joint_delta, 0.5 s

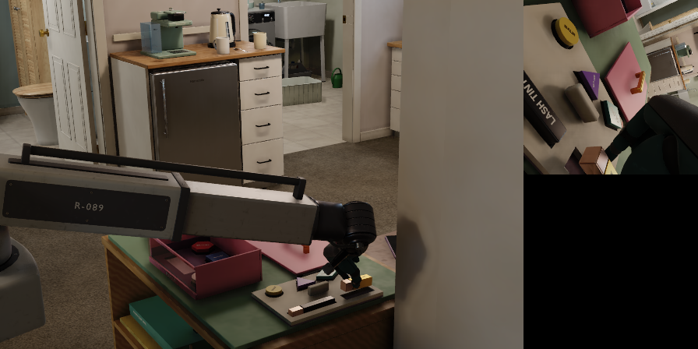R joints 25 76 219 48 -68 -127, 763 -188 860, 45 -6 -89, 21 98 4, 0, tips 15 33 121, 16 63 122, 7 32 70, -8 28 64, -17 31 57. Torso joints 704. Base. Camera -325 -1131 1554, 64 71 -30, 74 -67 -3

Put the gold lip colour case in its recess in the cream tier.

R499501517481466523500t501509497i501491498m500500500r500500499l501500501 B500500500
